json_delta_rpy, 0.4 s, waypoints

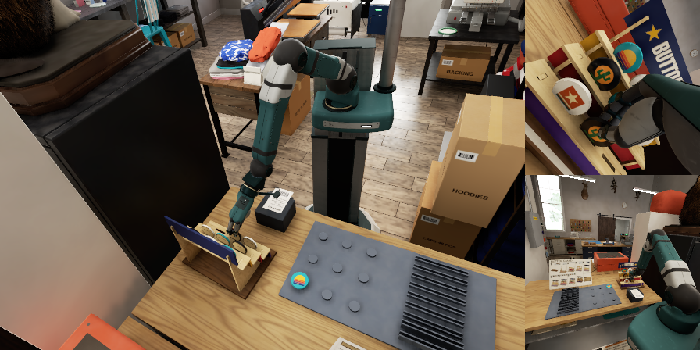R 606 -311 984, 16 -33 -93, 95 -22 24, 3, tips 15 37 124, 24 56 125, 6 55 126. Base. Camera 1194 41 1845, -69 -26 -68, -23 96 -13

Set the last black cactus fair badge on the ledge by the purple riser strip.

{"arm": {"position": {"x": 3.1, "y": -1.3, "z": -2.6}, "rotation": {"roll": -0.1, "pitch": 0.0, "yaw": -0.1}, "grip": 0.00, "thumb": {"thumb_x": -0.2, "thumb_y": 4.6, "thumb_z": -1.2}, "index": {"index_x": -0.7, "index_y": -2.8, "index_z": -0.8}, "middle": {"middle_x": -0.3, "middle_y": -2.7, "middle_z": -1.2}}, "base": {"forward": 0.1, "left": 0.0, "turn_left": 0.0}}
